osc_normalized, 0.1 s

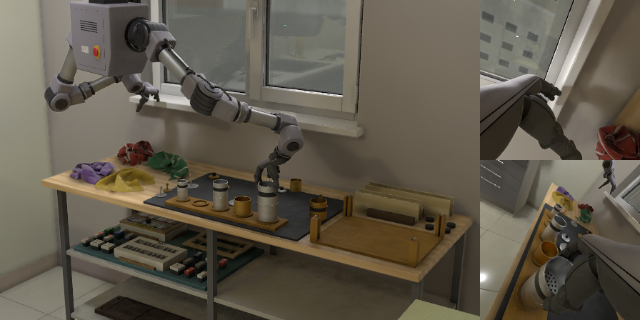R 263 -597 151, 0 -1 -100, 1 100 -1, 67, tips 15 4 124, 24 87 126, 5 87 125, -12 43 56, -28 40 51. L 380 337 285, 21 55 -81, -94 -10 -31, 96, tips 15 12 123, 26 -105 124, 5 -106 125, -16 -106 122, -40 -102 103. Base. Camera -1397 -2357 970, 63 72 -28, 76 -65 1

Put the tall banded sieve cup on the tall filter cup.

[0.000, 0.000, 0.000, 0.000, 0.000, 0.000, -0.47, 0.001, -0.020, -0.001, 0.000, 0.014, 0.001, 0.000, 0.014, 0.001, 0.000, 0.000, 0.000, 0.000, 0.000, 0.000, 0.000, 0.000, 0.000, 0.000, 0.000, 0.000, -1.00, 0.000, 0.000, 0.000, 0.000, 0.000, 0.000, 0.000, 0.000, 0.000, 0.000, 0.000, 0.000, 0.000, 0.000, 0.000, 0.000, 0.000, 0.000]
